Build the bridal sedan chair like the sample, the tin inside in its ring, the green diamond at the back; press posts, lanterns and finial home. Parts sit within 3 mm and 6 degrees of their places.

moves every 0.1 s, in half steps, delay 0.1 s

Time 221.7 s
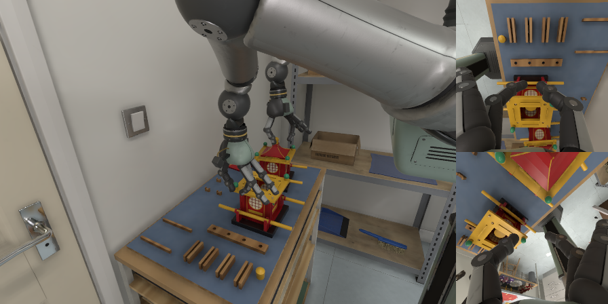C523 R547576453510599489594494532044t500468645i523601631m500530646r477601630e602481499 L504587390500600501418500557014t500517645i523401633m500485646r477397629e502486318

R502496605508538500500 L502520420
R502504605508538500500 L502524447
R502510605506538499500e523510516 L500524471
R502518605506538499500e518512512 L501514488
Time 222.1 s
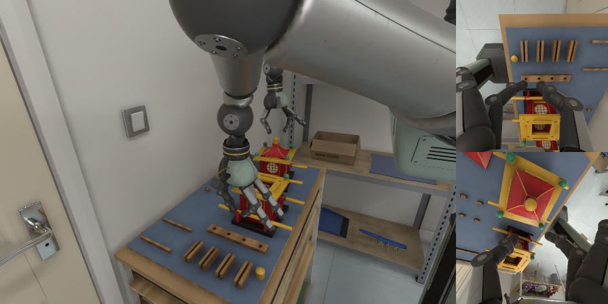C523 R547574479508599492600492500044t500468645i523602629m500530646r477603629e611483505 L505592370500600501418500557014t500517645i523401633m500485646r477397629e505490302

R503522603508538502500e513518513
R504530599508538502500e507526514
R505538595506538501500e501528513
R504548591506538501500
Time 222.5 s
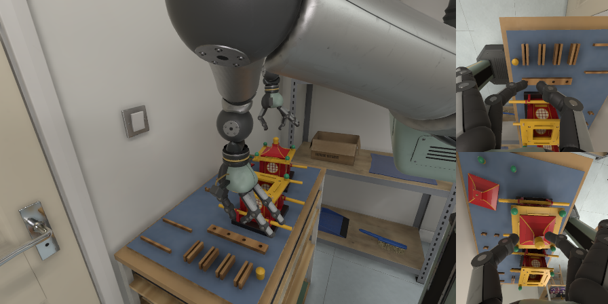C523 R547579502506600494595492470044t500468645i523602629m500530646r477603629e615486508 L504593369500600500418500557014t500517645i523401633m500485646r477397629e505491301

R500554588506538501500
R500566580505536503500
R502574570505536503500
R503582558505530503500
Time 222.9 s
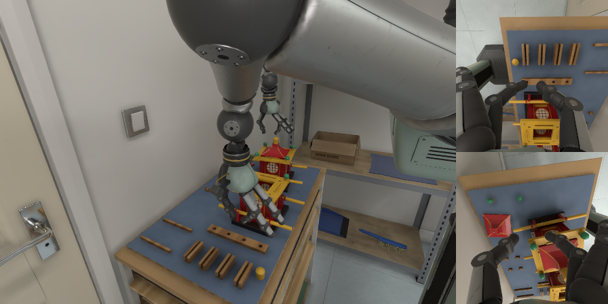C523 R547592521504600496583494444044t500468645i523602629m500530646r477603629e614495511 L504593369500600500418500557014t500517645i523401633m500485646r477397629e505491301

R501588548504522501500e480568508
R501588531502514500500
R500584518e481566502 L502500498
R500564508502502502500
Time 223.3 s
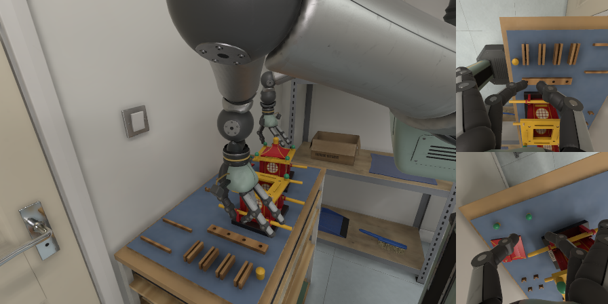C523 R548609532503600497572496431044t500468645i523602629m500530646r477603629e610508512 L504593369500600500418500557014t500517645i523401633m500485646r477397629e504491301

R502542502
R502520498
hold
R502498498
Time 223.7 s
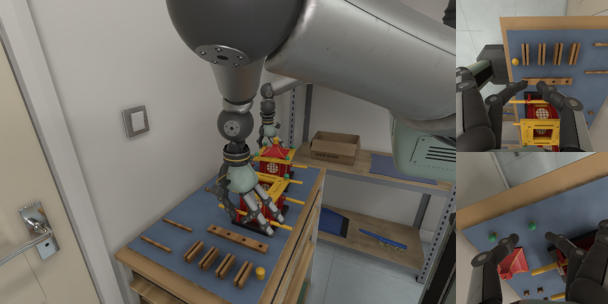C523 R547622534502600498571497429044t500468645i523602629m500530646r477603629e609515512 L505593369500600500418500557014t500517645i523401633m500485646r477397629e505491301

hold
R502498498
hold
R502504498t500503500m500497500
R503514497t500505500m500495500
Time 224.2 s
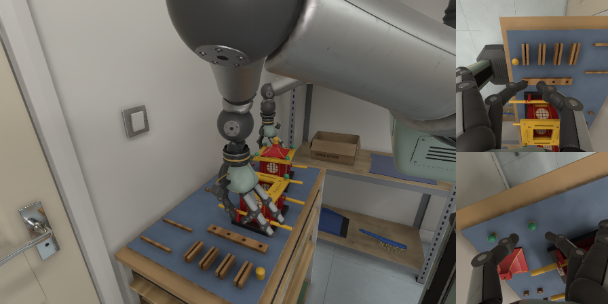C523 R548622534502600498571497430044t500468645i523602629m500530646r477603629e609515513 L504594369500600500418500557014t500517645i523401633m500485646r477397629e505491301

R503526497t500505500
R502534498t500505500m500495500
R502538498t500505500m500495500
R502532498t500505500
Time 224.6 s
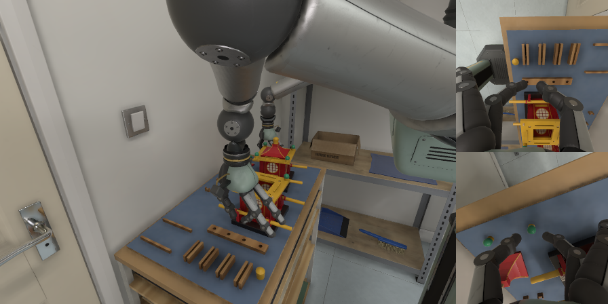C523 R548628533502600498571497430035t500473645i523602629m500525646r477603629e608519512 L505593369500600500418500557014t500517645i523401633m500485646r477397629e505491301

R503520497t500505500m500496500
R500508498502500500500t500505500m500496500
R502500498t500505500m500496500
Rt500505500m500496500
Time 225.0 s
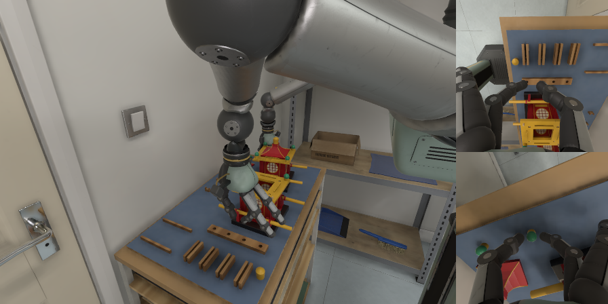C523 R548633533502600498571497430024t500478645i523602629m500520646r477603629e606522512 L505593369500600500418500557014t500517645i523401633m500485646r477397629e505491301

Rt500505500m500496500
Rt500505500m500496500
Rt500505500m500495500
Rt500504498i500499501m500493497r500499501
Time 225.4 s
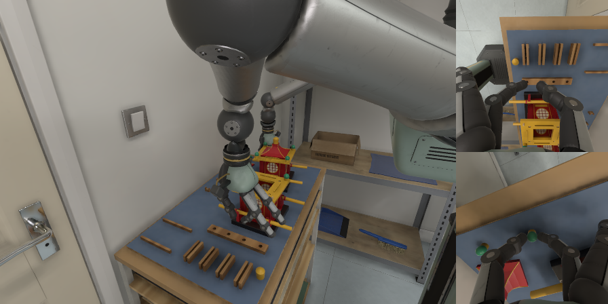C523 R548633533502600498571497429015t500483645i523602629m500516647r477603629e607521512 L505593369500600500418500557014t500517645i523401633m500485646r477397629e505491301

Rt500510496i500495504m500484493r500496503
Rt500515493i500494505m500476488r500493506
Ri500494505m500478489r500494505
Rt500516493i500494505m500477489r500494505
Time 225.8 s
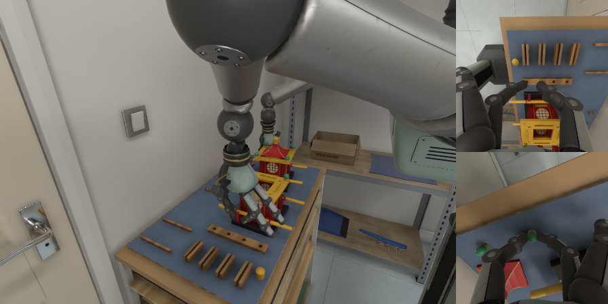C523 R548633533502600498571497429012t500485645i523598633m500514646r477598633e607521512 L505594369500600500418500557014t500517645i523401633m500485646r477397629e505491301

Ri500493505r500494505
R500490498i500493505r500493505
R500474498i500493504
R503452497i500493504
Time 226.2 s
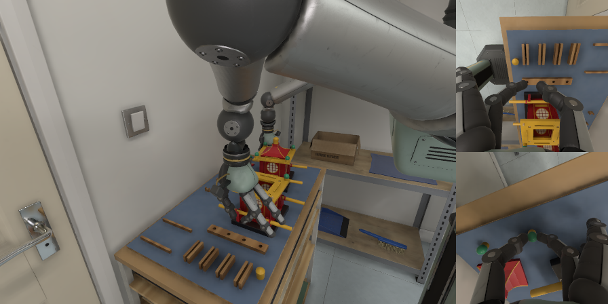C523 R548632533502600498571497429012t500485645i523590639m500514646r477590640e607521512 L505594369500600500418500557014t500517645i523401633m500485646r477397629e505491301

R504430493i500493504
R507414487500498500500i500493504
R509404478500492500500
R513400468498486498500
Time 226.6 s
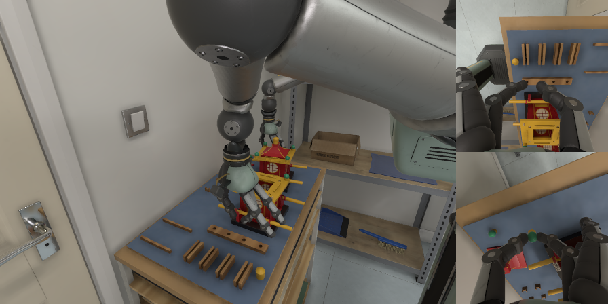C523 R548618532502600499571498430012t500485645i523583643m500514646r477586642e611514513 L505594369500600500418500557014t500517645i523401633m500485646r477397629e505491301

R513402460498480498500i500497501m500477490
R516408448500474500500e525450500
R519414437500468500500e526446496
R519424428500466500500e519442490
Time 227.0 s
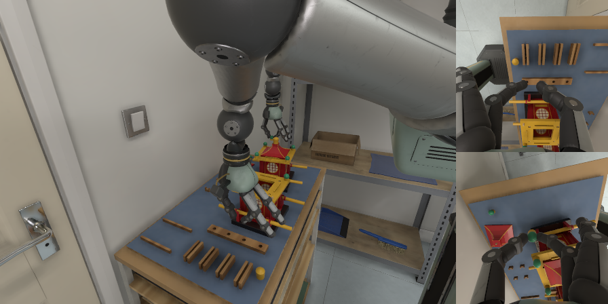C523 R551595522502600499583498444012t500485645i523578645m500514646r477586642e619502514 L504593369500600500418500557014t500517645i523401633m500485646r477397629e504491301

R517434418498464500500e513450489
R514442411498464500500e505452487
R513452407500464500500e498454483
R510460402500464498500e490458481
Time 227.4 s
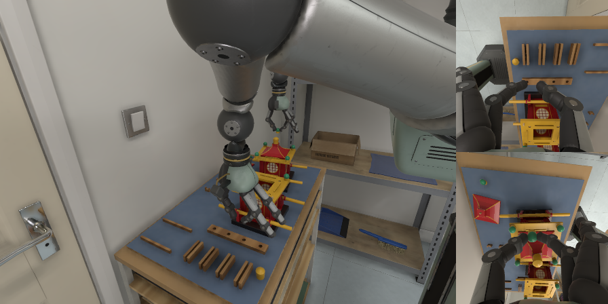C523 R554581504502600500595498468012t500485645i523578645m500514646r477586642e624491512 L505593369500600500418500557014t500517645i523401633m500485646r477397629e504491301

R507470397498462498500e481470483
R503476396498462500500e473476484
R499484395498464500500e464478479
R496490394498464500500e452480475
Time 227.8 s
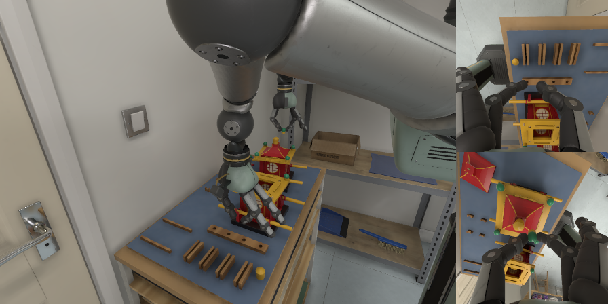C523 R555575485502600500600498493012t500485645i523578645m500514646r477586642e621483508 L504593369500600500418500557014t500517645i523401633m500485646r477397629e504491301

R494494394498464500500e445482471
R489500395498464500500
R487506396500464500500
R483508396500462500500
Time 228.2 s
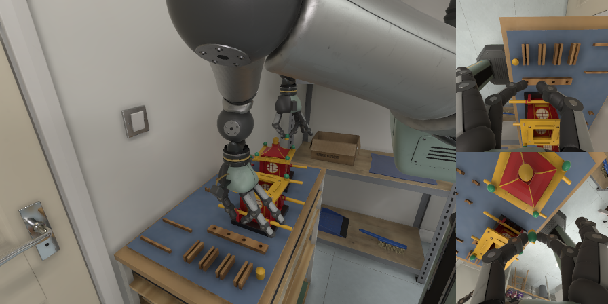C523 R553575459503600501597497524012t500485645i523578645m500514646r477586642e609479502 L504593369500600500418500557014t500517645i523401633m500485646r477397629e504491301

R479512397498462500500
R476516398498462500500e421496441
R473520402500464500500e421498433
R469522405500466502500e424506431
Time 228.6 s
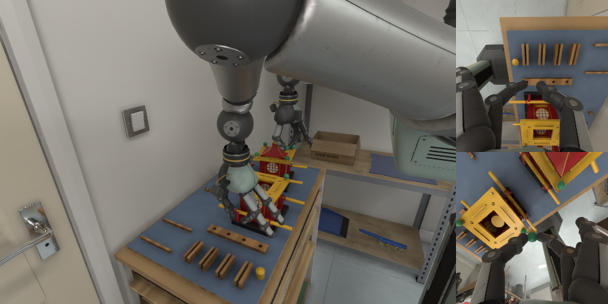C523 R548578437503600501586497551012t500485645i523578645m500514646r477586642e592477490 L504594369500600500418500557014t500517645i523401633m500485646r477397629e504491301

R466526406498470502500e428514428
R464530408498476500500
R461534411500480500500
R459536419500488502500
